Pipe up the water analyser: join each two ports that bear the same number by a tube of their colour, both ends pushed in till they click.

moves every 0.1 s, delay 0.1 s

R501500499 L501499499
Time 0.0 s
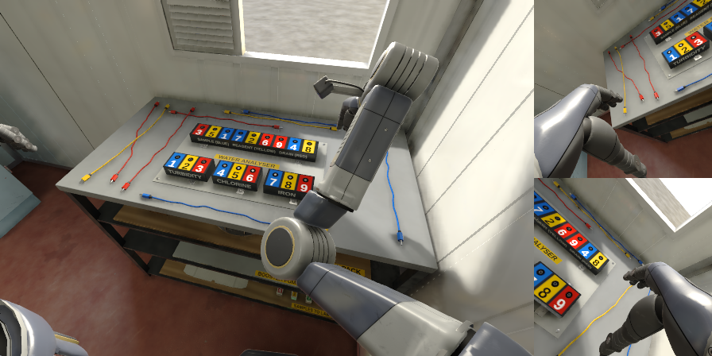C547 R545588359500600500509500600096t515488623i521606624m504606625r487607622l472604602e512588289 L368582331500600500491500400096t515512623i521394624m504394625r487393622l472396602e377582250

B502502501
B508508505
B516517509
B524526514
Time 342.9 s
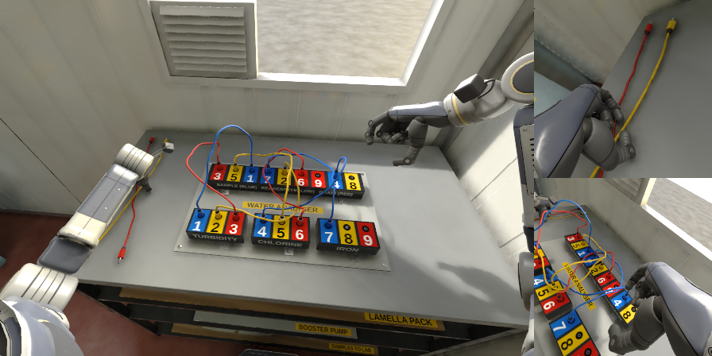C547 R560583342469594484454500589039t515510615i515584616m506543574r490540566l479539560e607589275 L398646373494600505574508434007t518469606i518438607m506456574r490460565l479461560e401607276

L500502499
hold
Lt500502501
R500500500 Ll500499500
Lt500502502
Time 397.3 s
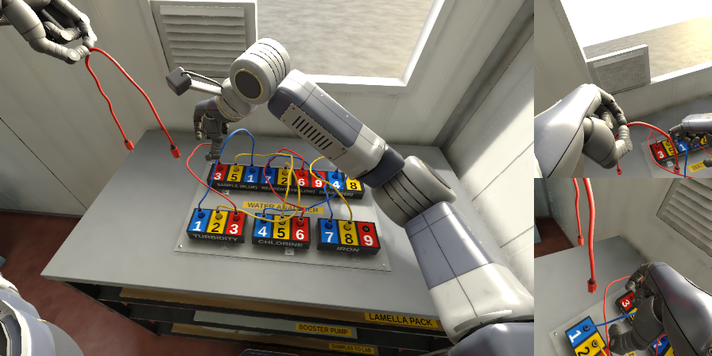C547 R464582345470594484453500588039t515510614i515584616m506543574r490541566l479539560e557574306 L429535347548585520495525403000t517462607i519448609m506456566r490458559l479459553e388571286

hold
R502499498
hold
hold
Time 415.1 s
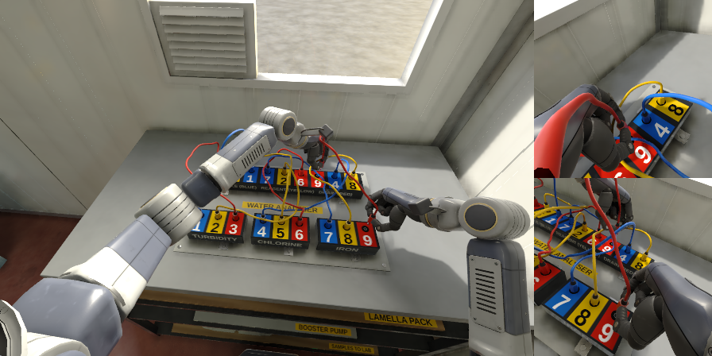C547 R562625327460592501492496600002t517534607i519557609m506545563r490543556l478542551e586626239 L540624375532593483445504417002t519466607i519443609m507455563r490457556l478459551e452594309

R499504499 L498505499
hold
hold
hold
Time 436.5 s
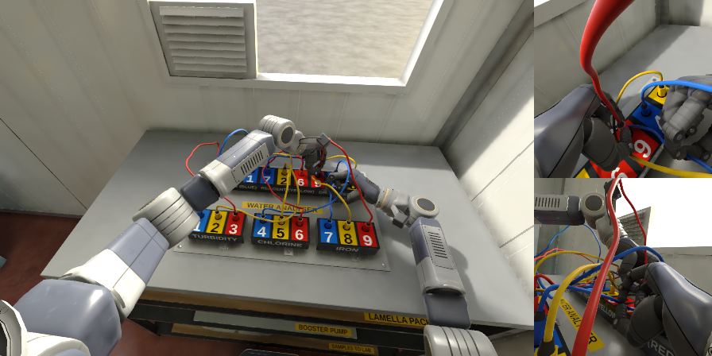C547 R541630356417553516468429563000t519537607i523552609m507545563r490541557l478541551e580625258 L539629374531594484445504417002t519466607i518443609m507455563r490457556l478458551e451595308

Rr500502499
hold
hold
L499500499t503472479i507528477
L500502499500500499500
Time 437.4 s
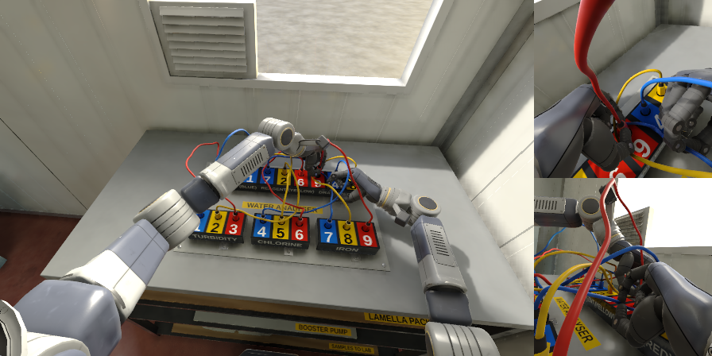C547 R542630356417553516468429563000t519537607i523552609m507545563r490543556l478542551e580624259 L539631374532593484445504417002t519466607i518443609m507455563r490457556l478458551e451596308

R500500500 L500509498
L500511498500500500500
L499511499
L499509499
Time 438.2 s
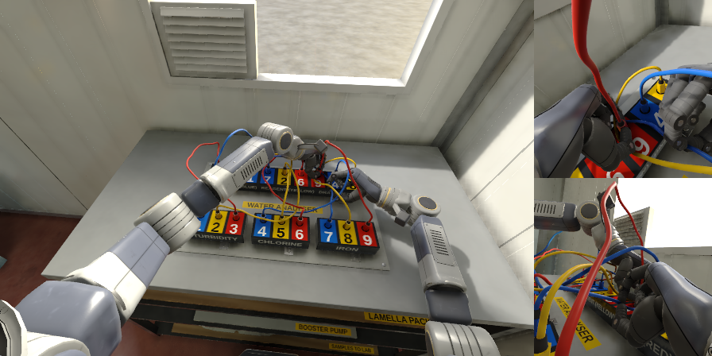C547 R542630357417553517468429563000t519537607i523552609m507545563r490543556l478542551e581624260 L539633375533593485445506417002t520466607i518443609m507455563r490457556l478458551e452598308

L500503499t501474482i506526480m500500501r500500501l500500501
L500499500t500485492i503514490m500501505r500502503l501502502
L500498500t498499498i500499497m500501509r500501505l501502505
Lt498504500i499493499m499499508r500502505l501502507
L500496500500500501500t498505500i499492499m500500503r500501504l500501506
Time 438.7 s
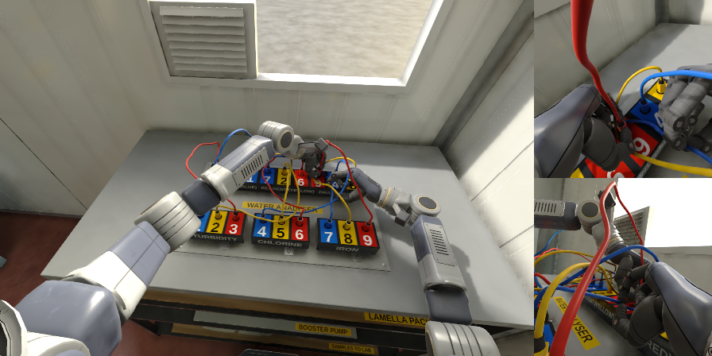C547 R542630357417553516468430563000t519537607i523552609m507545563r490543556l478542551e581624259 L539633375532593484445505417002t519466607i519443608m507456567r490459559l479460553e452597307

L500493500t498505500i499493500m500500502r500500502
L499489499499500502500i500498500m500500502r500500502
L498487499498500503500t500500499r500500502l500500501
L498488499498500502500t500499500m500500502r500500502
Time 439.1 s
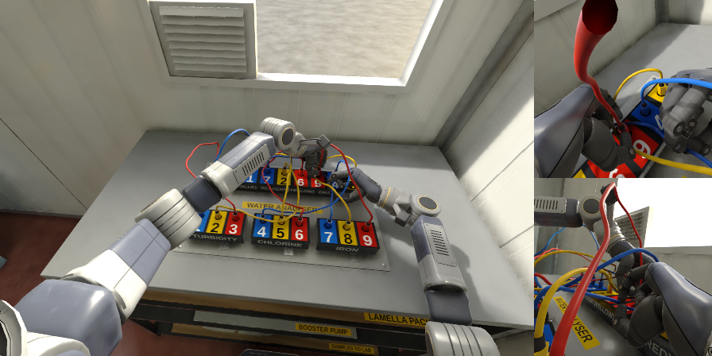C547 R542630357417553516468429563000t519537607i523552609m507545563r490543556l478542551e580624259 L539630375531594483445503417011t517472606i518435607m506456572r490459563l478461559e452595308

L499492499498500501500r500500502
L499496499m500501501
hold
hold
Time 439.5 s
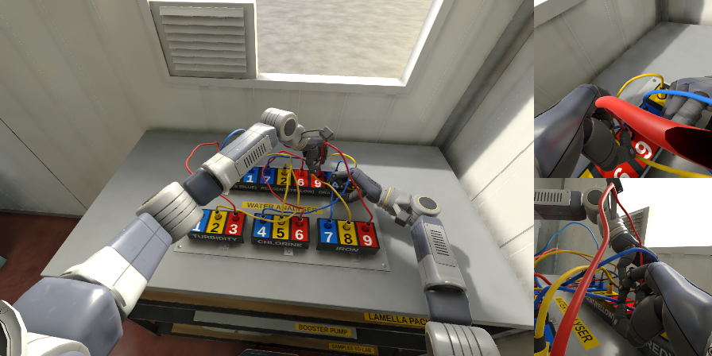C547 R542630357417553516468429563000t519537607i523552609m507545563r490543556l478542551e580624259 L539627375529594481445500417010t517471606i518435608m506456574r490459565l478461559e453593310

Lt500496500i500504500
Lt500495500i500505500
hold
Li501505500
Li501505500
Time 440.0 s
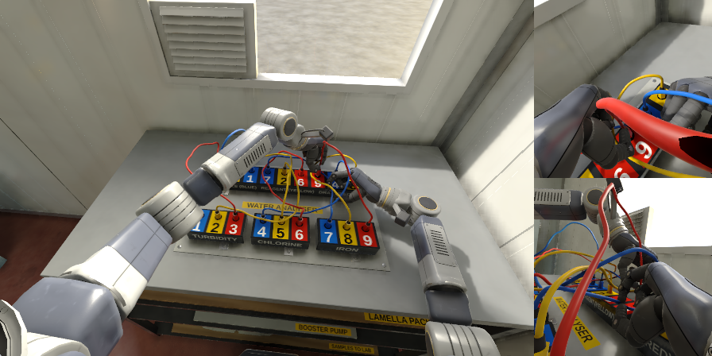C547 R542630357417553516468429563000t519537607i523552609m507545563r490543556l478542551e580624259 L539627375529594481445500417003t517466607i518440608m506457574r490459566l478461559e453593310

Lt500499500i500505500
Lt500498500i500505500
Lt500497500i500505500
Lt501497500i501505500
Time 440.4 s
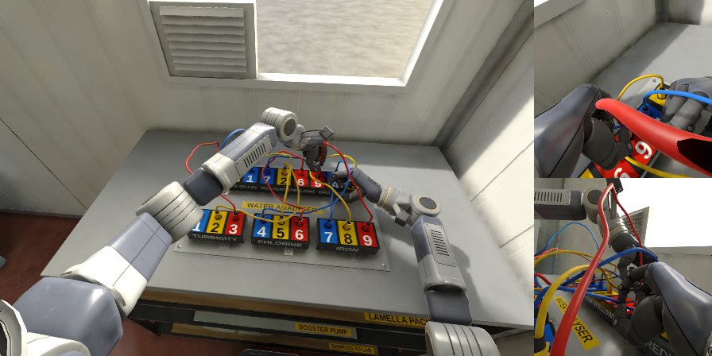C547 R542630357417553516468429563000t519537607i523552609m507545563r490543556l478542551e580624259 L539627375529594481445500417000t517465607i519445608m506457574r490459566l478461559e453593310

Lt501496500i501505499
Lt500495499i501505498
Lt501494496i501506496
Lt502483489i503516488m500500497r500500498l501499498
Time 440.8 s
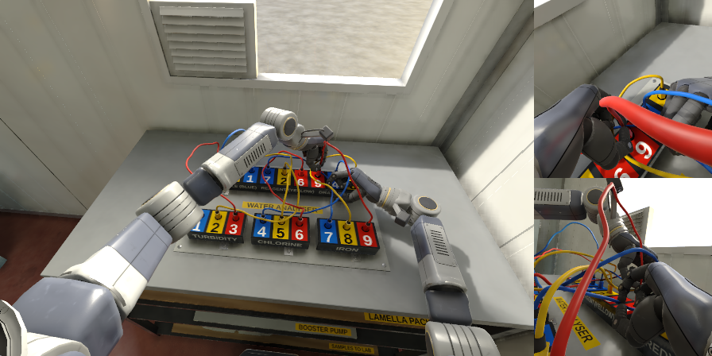C547 R542630357417553516468429563000t519537607i523552609m507545563r490543556l478542551e580624259 L539626375529594481445500417000t517464607i519447609m506457574r490459566l478461559e453593310

Lt504474480i506524479r500500497
Lt504473479i506525478m500500497l501499497
Lm500500497r500500497
Lm500500497r500500497l500500498
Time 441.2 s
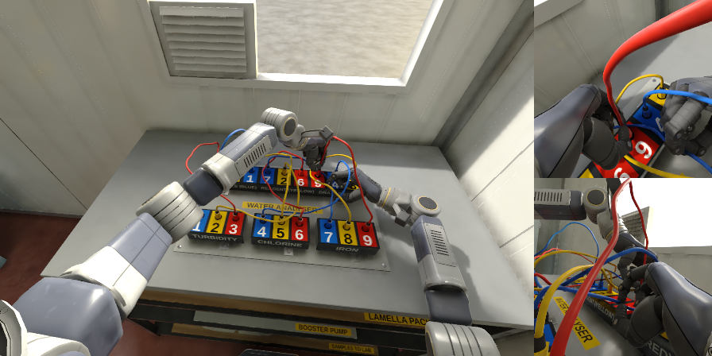C547 R542630357417553516468429563000t519537607i523552609m507545563r490543556l478542551e580624259 L539627375529594481445500417000t518462606i519448608m506457571r490459563l479460557e453593310

L499501499m500500497l500500498
L499503499m500500497r500500497l500500498
L499506498m500500497l500499498
L499510498m500500497r500499497l500499498
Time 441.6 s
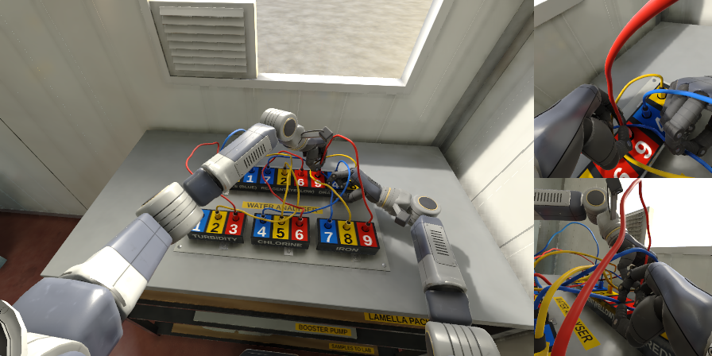C547 R542630357417553516468429563000t519537607i523552609m507545563r490543556l478542551e580624259 L539627375529594481445500417000t518462606i519447608m507456568r490459560l479460555e453593310

L499513498m500500497l500499498
L499517498m500499498l500499498
L499520497t504474482m500499498r499499498
L500523496i506525481
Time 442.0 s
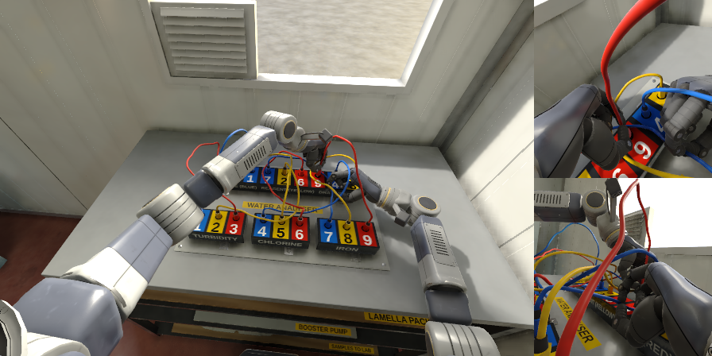C547 R542630357417553517468429563000t519537607i523552609m507545563r490543556l478542551e581624260 L539628375530594482445501417000t518462604i519447606m507456564r491459557l478459552e454594310

L500524497r499499499
L499525499r500499499
L497525500i506525483
L497522499
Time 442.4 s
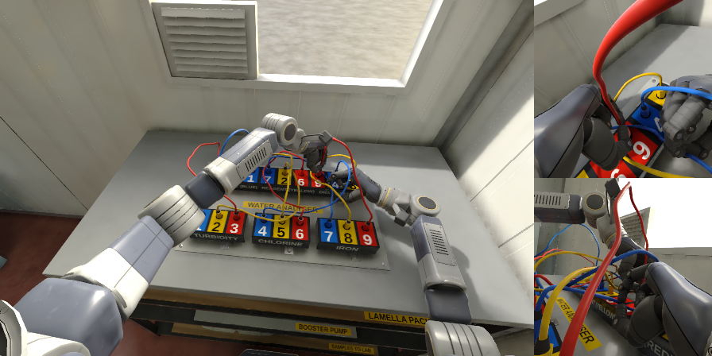C547 R542630358417553517468429563000t519537607i523552609m507545563r490543556l478542551e581624261 L540629376530594482445502417000t518462603i519447605m507455563r490458556l478458551e455594310

L496521498t503474485
L496521497
L497521496
L498521495
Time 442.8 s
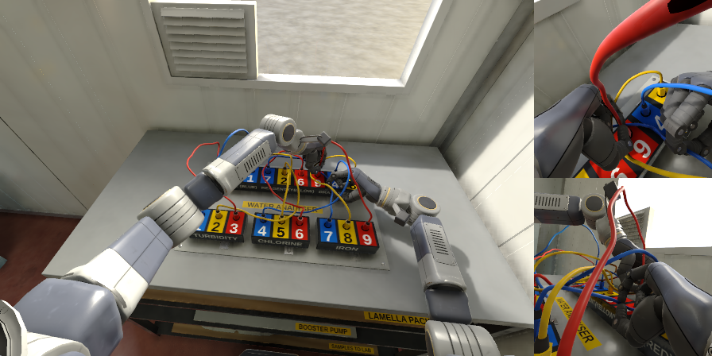C547 R542630358417553517468429563000t519537607i523552609m507545563r490543556l478542551e581624261 L539630376530594482445502417000t519462603i519447605m507455563r490457556l478458551e454595310

R500500501 L499521497
hold
L499521498
hold
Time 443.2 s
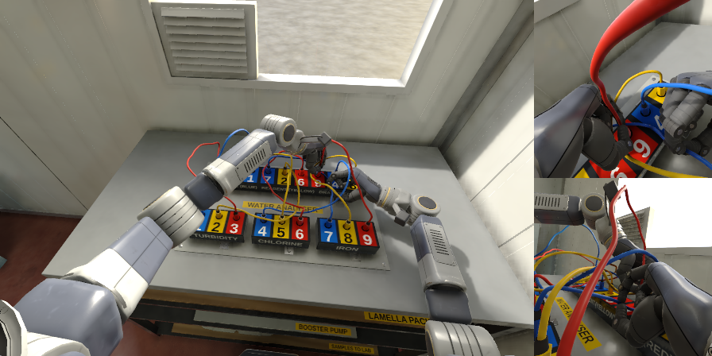C547 R542630358417553517468429563000t519537607i523552609m507545563r490543556l478542551e581624261 L539630376530594482445502417000t519462603i519447605m507455563r490457556l478458551e454595310

hold
L499521500
L499522501
L497522500
L496522499
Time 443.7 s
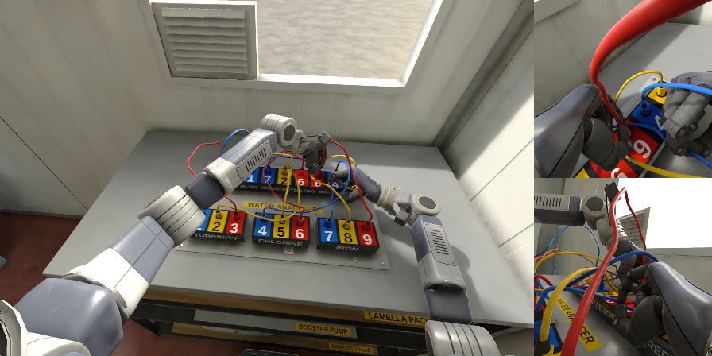C547 R542630358417553517468429563000t519537607i523552609m507545563r490543556l478542551e581624261 L540630376530594482445502417000t519463603i519448605m507455563r490457556l478458551e455595311

L496522498
L496522496e496505498
L497522495
L499522495
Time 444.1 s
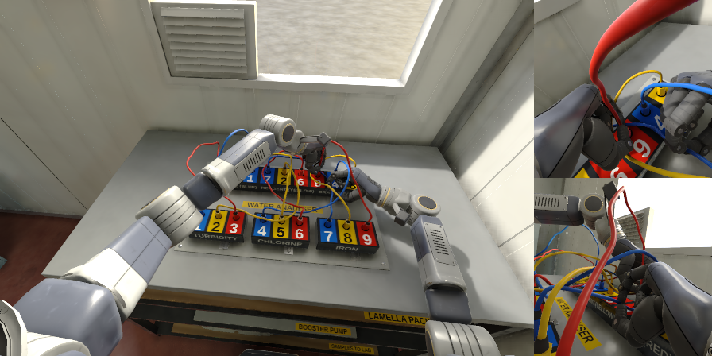C547 R542630357417553517468429563000t519537607i523552609m507545563r490543556l478542551e581624261 L539630376530594483445502417000t519462603i519447605m507455563r490457556l478458551e453595310

L500522495
L502522496
L502522498
L501522499
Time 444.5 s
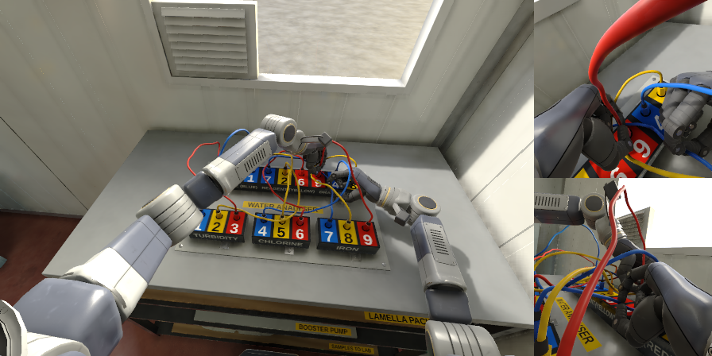C547 R543630358417553517468429563000t519537607i523552609m507545563r490543556l478542551e581624261 L540630376530594482445502416000t519462603i519447605m507455563r490457556l478458551e454594310

L500522498
L498522498
hold
hold
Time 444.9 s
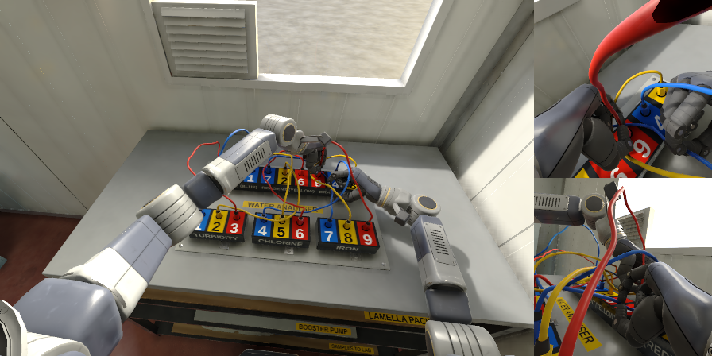C547 R542630358417553517468429563000t519537607i523552609m507545563r490543556l478542551e581624261 L540630376530594482445502417000t519462603i519447605m507455563r490457556l478458551e454594310

hold
L499514498
L500507499
L500500500
L500494500t504473483
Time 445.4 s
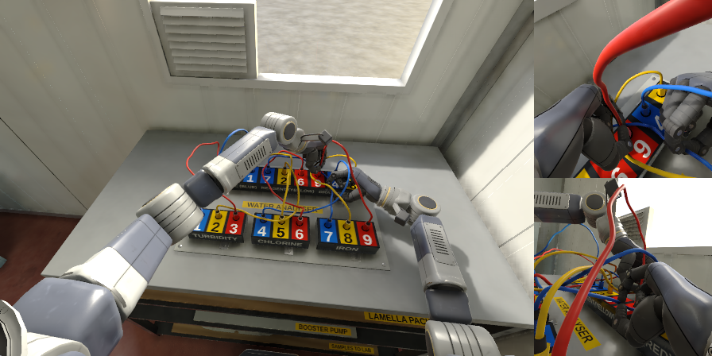C547 R542630357417553516468430563000t519537607i523552609m507545563r490543556l478542551e581624260 L539629375529594481445500417000t518463604i519448606m507455563r490457556l478458551e453593310

L501494499t504473481i506525480
L501496499
L500499499i506525478
L500502499
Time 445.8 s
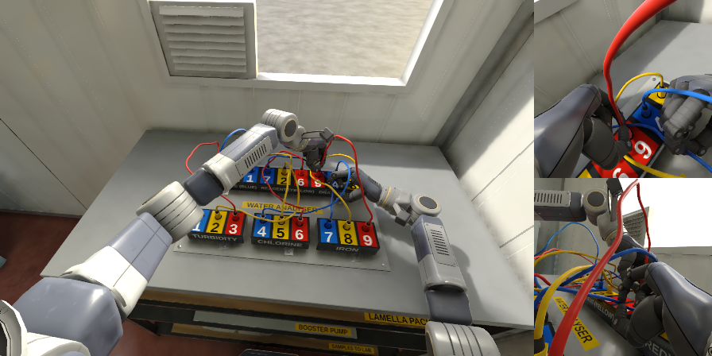C547 R542630357417553516468430563000t519537607i523552609m507545563r490543556l478542551e581624259 L539628375528594480445499417000t518462606i519448608m507455563r490457556l478458551e453592310

hold
hold
hold
hold
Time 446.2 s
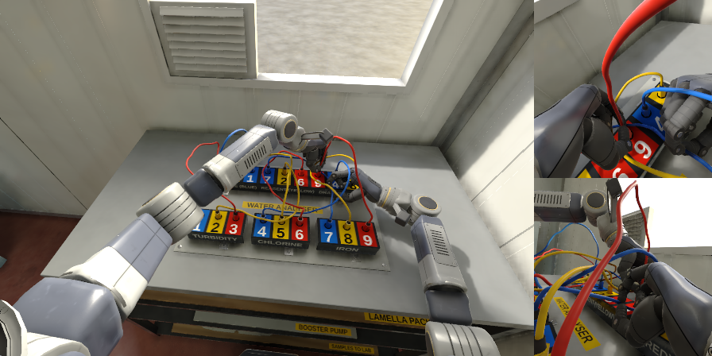C547 R542630357417553516468429563000t519537607i523552609m507545563r490543556l478542551e581624259 L539628375529594481445500417000t518462606i519448608m507455563r490457556l478458551e453593310

hold
Rt499507497i498493496 L499501500i506524479
Rt498500499i497499497m500499503r500499502l500500501 L498501500t502485491i503513490m500500503r500501502l500500501
Rt498488501i495515500m500499506r500498506l501499503 L497500501t499506502i498490501m500501506r500501503l501501503
Rt496482500i495524499m500499510r500499506l501498507 L496499502t498522505i496473503m500501510r500501506l501502505
R502499499t498482501i496523500m500499509r500499504l500498504 L495497502t498524504i496470503r500501505l500501504
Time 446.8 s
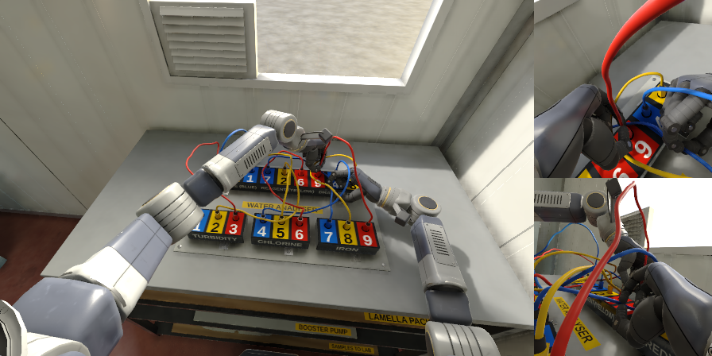C547 R542630357417553516468429563000t518536606i521553608m507544564r490543557l478542552e580624259 L539628375529594481445500417000t518463606i519447608m507456564r490458557l478458552e453593310

R506497497i498513499r500500502 L495493502t498520502i497476501
R513494495t500496500r500500502l500500502 L494485503t498514498i498485499m500500502r500500502l500500502
R519491493r500500502 L492477504t499512499i499488499r500500502
R526489492t500500499r500500502 L490468505t499512499r500500502l500500502
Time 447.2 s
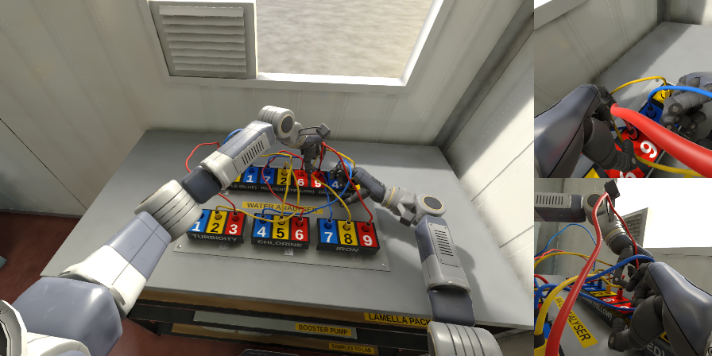C547 R545629356417553516468430563028t516517607i516577607m507543574r490541563l478539557e581624258 L537625376529594481445500417029t515482609i515421610m507457573r490459562l478460557e452591310

R532487490l501500501e515492499 L489459505t500503500r500500502
R536482489i500499500r500499501e518490499 L489452505t501496501i499499500r500500502
R537478488r500499501l500500501e518490500 L490449503t501494501i500505501
R535473488 L487452500i500508501r500501501l501501501
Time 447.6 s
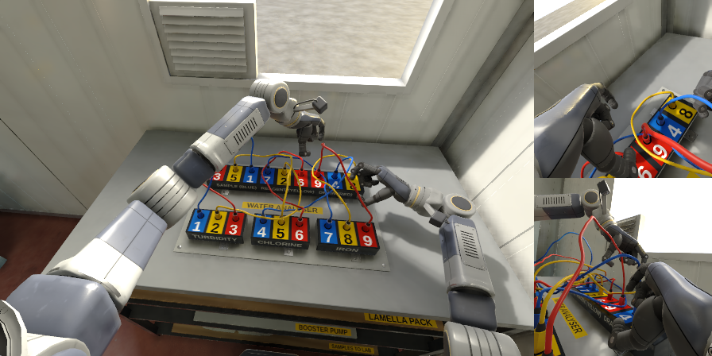C547 R559623352417553517468430563028t516517607i516577607m507543574r490541565l479539559e587621257 L533608379529594481445500417043t515491609i515411610m507457574r490459565l478460558e451584313

R531469488r500499501 L483457497e490478506
R525465488499500499500 L476465491500501500500
R520464488498500497500i500501500 L468473484i500502500
R513466487496501495500 L461481478500501500500
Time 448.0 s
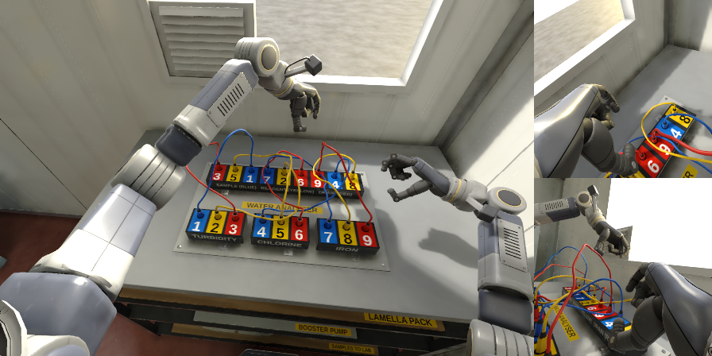C547 R573610347417553516468430564027t516517607i516576607m507543574r490540566l478539560e594617256 L525590378528594481445500417034t515487610i515419611m507457574r490460566l479461559e446575316

R507469486494501493500 L456486474500502500500
R502472485492502490500 L455489472499502500500
R498474485491502488500e518486494 L455489472499502500500
R495476484491502487500e519483495 L455489472
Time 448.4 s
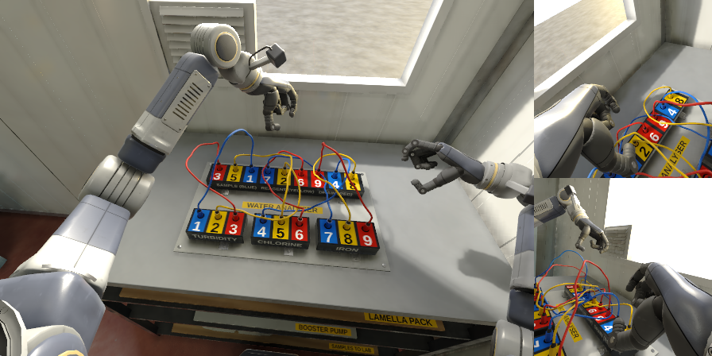C547 R578597341424564513462440570028t516517607i516577607m507543574r490540566l478539560e600613255 L508583368528594481443500418034t515487610i515420611m507457574r490460566l479461559e431580313

R495476484490502487500 L454489472499502500500
R495476484490503488500 L454489472499502500500e469506485
R495477485490503488500 L455490472499502500500e470505484
R495476485490502487500 L455489472499502500500
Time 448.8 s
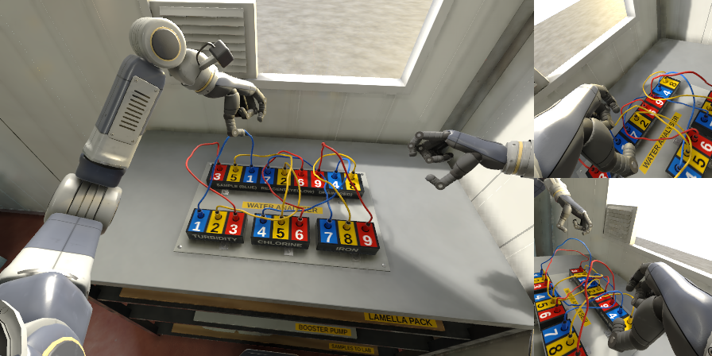C547 R577587335438578505455459579028t516517607i516577607m507543574r490540566l478539560e608605253 L488578356528594480442500419034t515487610i515420611m507457574r490460566l479461559e417584307

R495476484490502487500 L455489472500502500500
R495477484491503487500 L455489472500502500500e466495478
R496478485491503488500 L456489473499502500500e456485471
R496479486491502489500 L459490476499502500500e459481470
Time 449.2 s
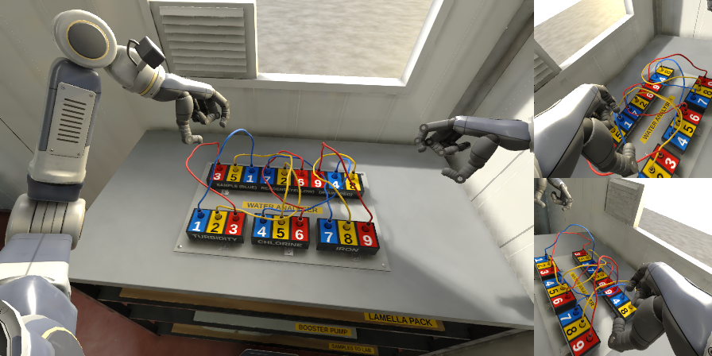C547 R576577328455589495452481586028t516517607i516577607m507543574r490540566l478539560e616592255 L468573344527594480440500420034t515487610i515420611m507457574r490460566l479461559e404585298

R496482488492501491500 L466491479e468485472
R497488492495501493500e507476502 L476494485e477487478
R499493495497501496500e506481498 L485496490499501500500e487492486
R500496497 L493498495
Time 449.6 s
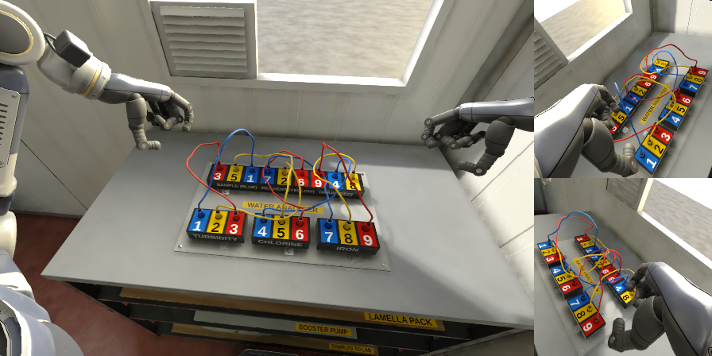C547 R575570323467593486453497588028t516517607i516577607m507543574r490540566l478539560e621579257 L455569336527594479439500421034t515487610i515420611m507457574r490460566l479461559e389578286

R500498498
R500500499500500500500
hold
hold
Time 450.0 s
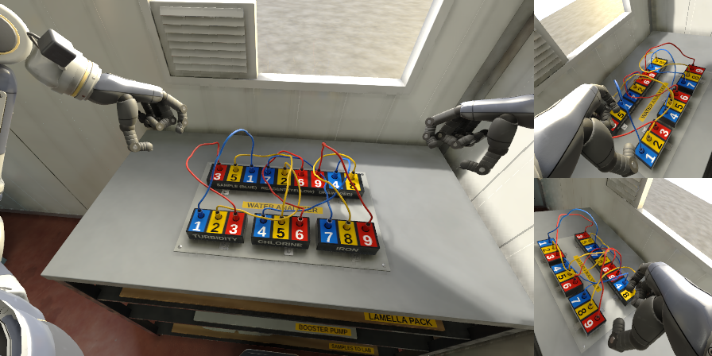C547 R575569322469594484454500589028t516517607i516577607m507543574r490540566l478539560e621577257 L452569334527594478438499422034t515487610i515420611m507457574r490460566l479461559e388577284

hold
hold
hold
hold
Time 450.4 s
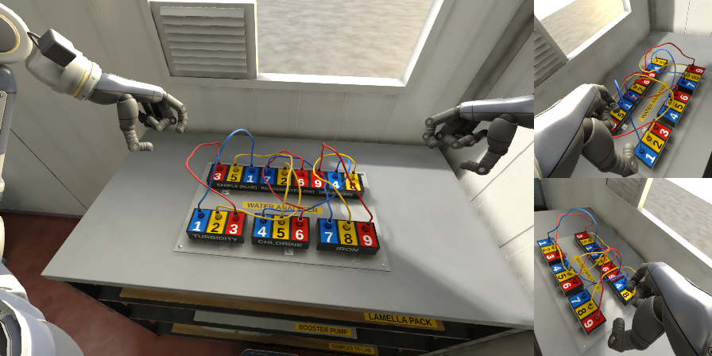C547 R575569322469594484454500589028t516517607i516577607m507543574r490540566l478539560e621577257 L452569334527594478438499422034t515487610i515420611m507457574r490460566l479461559e388577284

hold
hold
hold
hold
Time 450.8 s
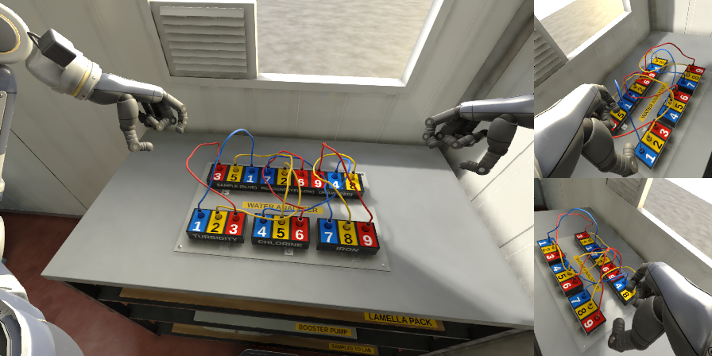C547 R575569322469594484454500589028t516517607i516577607m507543574r490540566l478539560e621577257 L452569334527594478438499422034t515487610i515420611m507457574r490460566l479461559e388577284

done
